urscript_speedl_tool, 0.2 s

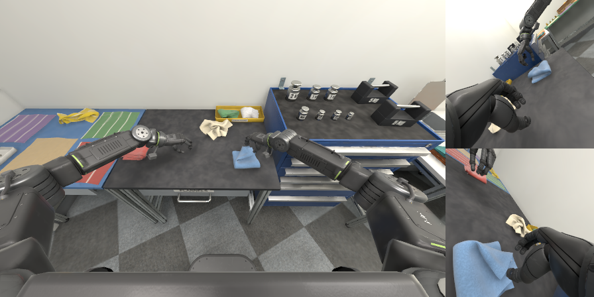R 139 558 471, -14 98 16, -62 -22 75, 35, tips 13 15 105, 20 63 106, 6 63 105, -8 33 56, -18 33 50. L -171 534 436, 28 95 13, -87 30 -40, 22, tips 13 -22 104, 20 -57 105, 5 -57 105, -8 -34 55, -18 -33 50. Base. Head 0 50. Camera 1447, 0 77 64, 100 0 0

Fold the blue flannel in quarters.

speedl(in_tool([0.010, -0.035, 0.056, -0.27, 0.09, -0.37]), a=5) # right
rq_move(143) # right
set_thumb([0.000, 0.000, 0.000]) # right
set_index([0.000, 0.000, 0.000]) # right
set_middle([0.000, 0.000, 0.000]) # right
set_ring([0.000, 0.000, 0.000]) # right
set_little([0.000, 0.000, 0.000]) # right
speedl(in_tool([0.000, 0.000, 0.000, 0.00, 0.00, 0.00]), a=5) # left
rq_move(186) # left
set_thumb([0.000, 0.000, 0.000]) # left
set_index([0.000, 0.000, 0.000]) # left
set_middle([0.000, 0.000, 0.000]) # left
set_ring([0.000, 0.000, 0.000]) # left
set_little([0.000, 0.000, 0.000]) # left
set_base([0.000, 0.000, 0.00])
set_head([0.00, 0.00])
